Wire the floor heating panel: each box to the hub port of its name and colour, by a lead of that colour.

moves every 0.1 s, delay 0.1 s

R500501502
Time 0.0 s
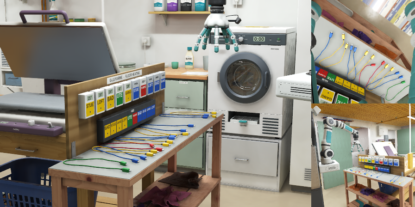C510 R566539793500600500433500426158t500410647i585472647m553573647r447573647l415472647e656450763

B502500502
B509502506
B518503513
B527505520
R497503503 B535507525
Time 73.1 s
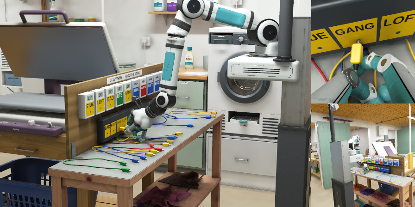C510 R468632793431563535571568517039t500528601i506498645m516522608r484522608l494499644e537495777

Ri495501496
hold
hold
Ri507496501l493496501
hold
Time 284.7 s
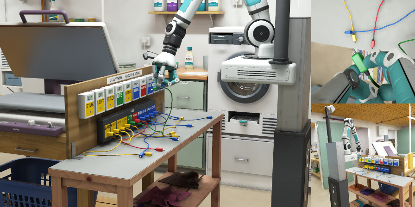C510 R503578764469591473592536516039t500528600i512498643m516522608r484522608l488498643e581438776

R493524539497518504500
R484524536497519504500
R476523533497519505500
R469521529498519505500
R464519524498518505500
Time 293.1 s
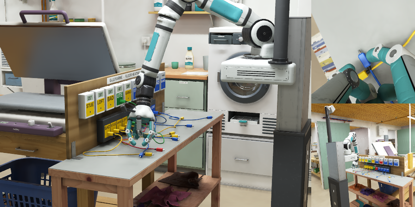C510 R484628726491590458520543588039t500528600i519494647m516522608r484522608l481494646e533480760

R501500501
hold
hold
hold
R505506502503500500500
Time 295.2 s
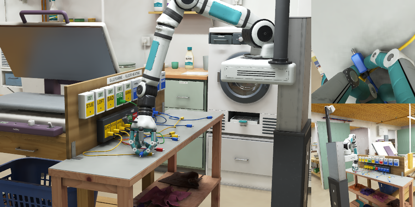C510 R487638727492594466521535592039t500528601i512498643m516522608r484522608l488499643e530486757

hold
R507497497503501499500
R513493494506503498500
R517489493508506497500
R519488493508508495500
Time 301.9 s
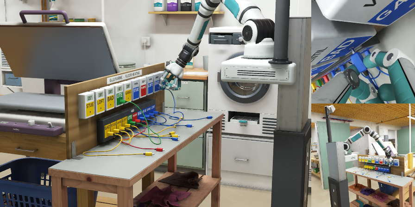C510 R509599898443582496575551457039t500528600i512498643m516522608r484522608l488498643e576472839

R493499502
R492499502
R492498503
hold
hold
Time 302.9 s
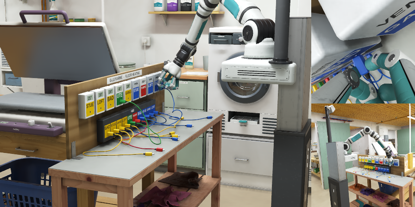C510 R507598899443582496575550457039t500528600i512501642m516522608r484522608l488501642e575473840

hold
hold
Ri507497500l493496500
Ri507496500
Ri507495500l493495500
Ri508496500l492496500
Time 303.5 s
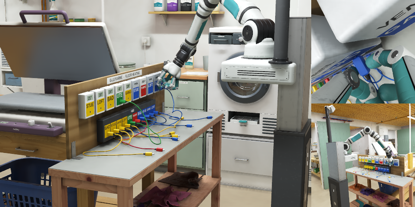C510 R506599899443582496575551457039t500528601i516498641m516522608r484522608l483498642e575474840

Ri505497503l496497503
Ri500498503l500498503
Ri496499502l504499502
Ri497500502l503499502
Ri499500502
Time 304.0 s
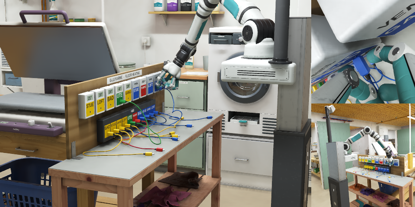C510 R507599899443582496575551457039t500528600i519494644m516522608r484522608l480494645e575473840

hold
hold
R507495496500498500500
R513490494500496500500
R516489493501490500500
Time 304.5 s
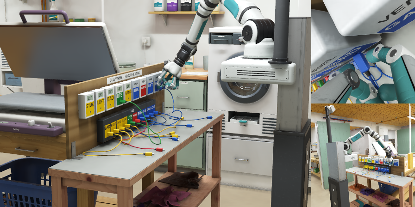C510 R508597898443582495576551459039t500528600i519494646m516522608r484522608l480494646e575473839

R516491493501484499500
R514492493501481499500
R514493492502481499500
R514494490502480499500
R514494488502480499500
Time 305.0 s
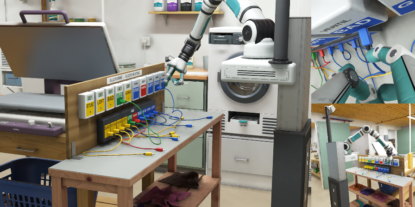C510 R516592894448583481585550485039t500528600i519494646m516522608r484522608l480494646e579470839

R512495486501481499500
R511495484501481500500
R510496482502480500500
R510497480502480500500
R508498477502480500500
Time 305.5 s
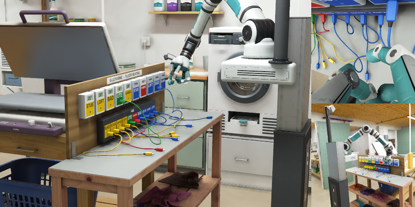C510 R522590886458584466585550518039t500528600i519494646m516522608r484522608l480494646e580469839

R507499475502481500500
R506500472501481500500
R505500470501480500500
R504501467502480500500
R503502465502481500500
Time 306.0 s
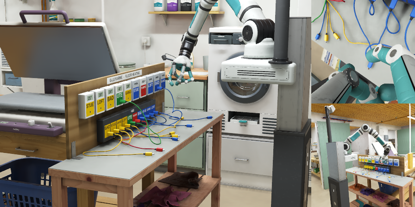C510 R526589872472585456573549548039t500528601i519494646m516522608r484522608l480494646e578466835

R501503463501481501500
R500504461501480501500
R498504459502480501500
R497505456502481501500
R496506454501481501500
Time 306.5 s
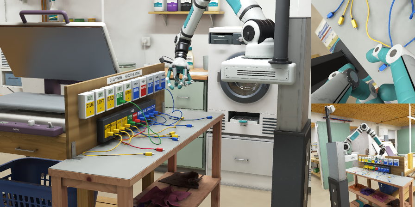C510 R526591851488587452550547573039t500528600i519494646m516522608r484522608l480494646e573461827

R495506453501481501500
R493507451501481501500
R492508450501480502500
R492509449500480502500
R491510448500481502500
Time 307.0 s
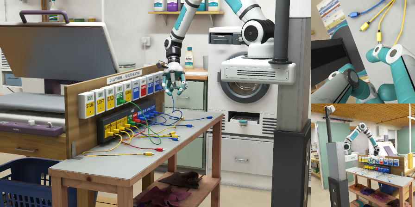C510 R522594825503588452519546587039t500528601i519494646m516522608r484522608l480494646e565458816

R490511447501481502500
R489511447501481502500
R488512446500481502500
R487513447500481502500
R488514448500481502500
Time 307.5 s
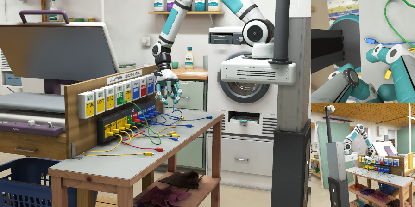C510 R516600796517589457486545588039t500528600i519494646m516522608r484522608l480494646e555458802

R487514449500481502500
R487515450499481502500
R487516452499481502500
R488517454499481503500
R488518456499481503500
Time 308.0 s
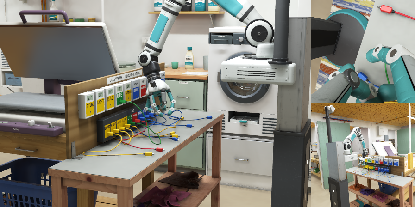C510 R509608770529589466454544577039t500528601i519494646m516522608r484522608l480494646e543464785

R489519460499481502500
R489520463499481502500
R490521467499481502500
R492522471498481502500
R494523477498481502500
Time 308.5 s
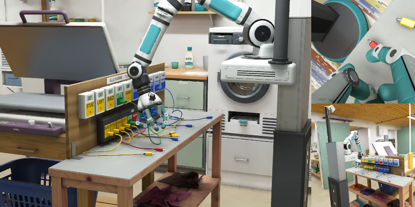C510 R503619749536590477429543555039t500528600i519494646m516522608r484522608l480494646e534475770

R495523483499482502500
R497521489499484502500
R499518494499487502500
R500511498499492501500
hold
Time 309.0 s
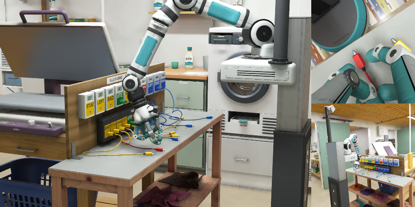C510 R501630743540591486415542531039t500528600i519494646m516522608r484522608l480494646e529486761

hold
hold
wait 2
R502500502
hold
hold
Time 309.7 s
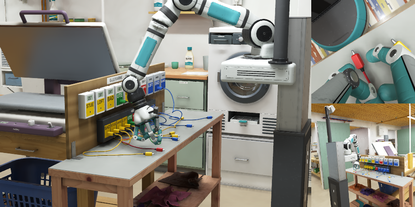C510 R501630743540591486415542530039t500528601i519494646m516522608r484522608l480494646e529487761

hold
R502505507500502500500
R503510512500504500500
R503515512500505500500
R502517508500505500500
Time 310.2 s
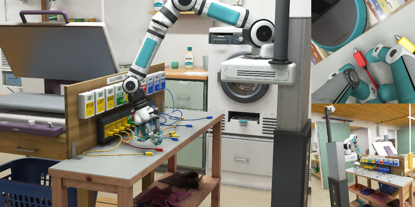C510 R501632745540591485415542533039t500528600i519494646m516522608r484522608l480494646e528488762

R501517504
R501513502
R501507500
hold
hold
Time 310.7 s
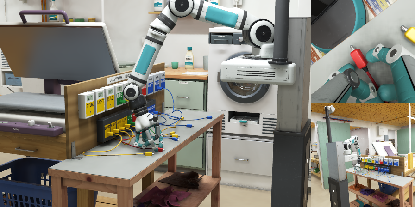C510 R501639747539590483417543536039t500528601i519494646m516522608r484522608l480494646e526493764

Ri500499501
Ri492502500l508503500
Ri484505491l515505492
R501501501i484506490l516505490
Rl516505490
Rl516502489
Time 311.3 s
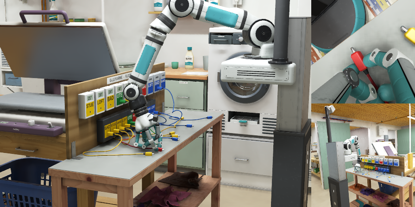C510 R501639747539591483417542536039t500528600i512498644m516522608r484522608l487498644e526493764

Ri489501494l517500489
Rl516499490
Ri487501493l514499491
Ri486501492l514500492
hold
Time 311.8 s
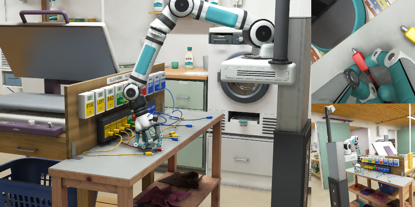C510 R501639747539591483417542536039t500528600i514499644m516522608r484522608l490498642e526494764

hold
R507496499500504500500
R512492497500509500500
R515488496500514500500
R516486496501517499500
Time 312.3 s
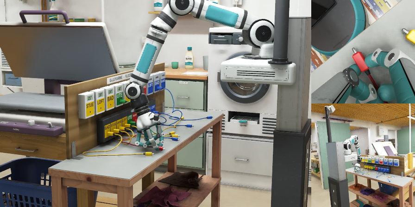C510 R503637746538591481419542541039t500528600i514499644m516522608r484522608l489498642e527491764

R515484497501519498500
R515482497500519498500
R515481497500519499500
R515480499500519499500
R516480502500520498500
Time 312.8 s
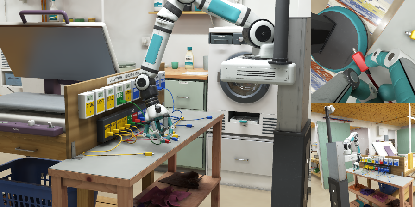C510 R511628744532590470439543566039t500528600i514499644m516522608r484522608l489498642e532479767

R517480506500520498500
R518480510499519498500
R519481513499519499500
R519483517500519499500
R520485520500519498500
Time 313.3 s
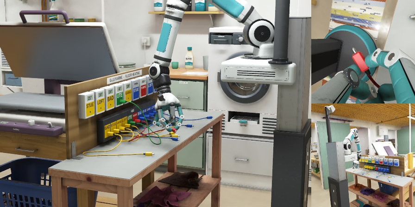C510 R519617747521589460468545583039t500528601i514498644m516522608r484522608l489498642e540466773

R520488524499519498500
R520490526499519498500
R519493529499519499500
R520497531500519499500
R520499533500519498500
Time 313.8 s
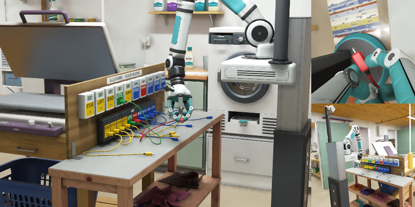C510 R529611760508588454500547588039t500528600i514498644m516522608r484522608l489498642e549458785

R519500534499519498500
R518501535499519499500
R519502536499519499500
R519501537499519499500
R519501538499519499500
